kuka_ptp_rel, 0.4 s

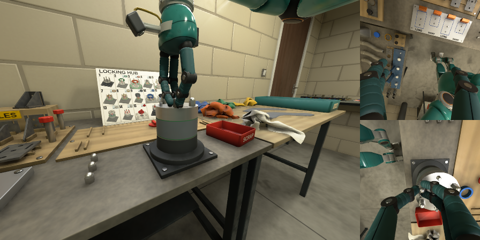R joints 105 83 -67 130 107 -91 81, 370 -216 998, 0 0 -100, 99 -15 0, 1, tips 0 -9 146, 12 9 146, -12 9 147. L joints 27 135 19 85 -44 113 -72, 339 403 1263, 0 0 -100, 0 -100 0, 126, tips 0 75 145, 12 -74 147, -12 -74 147. Torso joints 435. Base. Head -40 15. Camera 175 -60 1020, 74 -62 -26, -64 -77 0

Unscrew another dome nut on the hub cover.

R: PTP_REL {A1 -2.48, A2 0.16, A3 3.23, A4 -0.10, A5 -0.29, A6 -1.24, A7 -50.05}
R: GRIP(0.0)
L: PTP_REL {A1 0.23, A2 0.01, A3 0.02, A4 -0.12, A5 -0.01, A6 0.18, A7 0.00}
